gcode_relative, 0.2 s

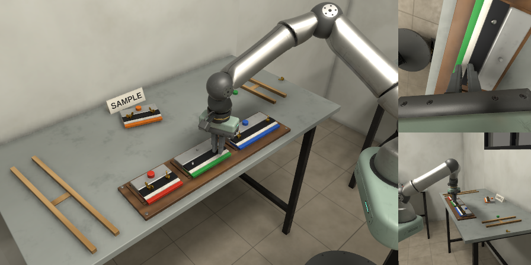R 565 -23 60, 0 0 -100, 96 -28 0, 9. Camera 481 813 768, 13 -78 -61, -99 -17 0

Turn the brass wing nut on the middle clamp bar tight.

G91 G1 X-0.1 Y0.0 Z0.0 A0.1 B-0.3 C-0.1 S41.9
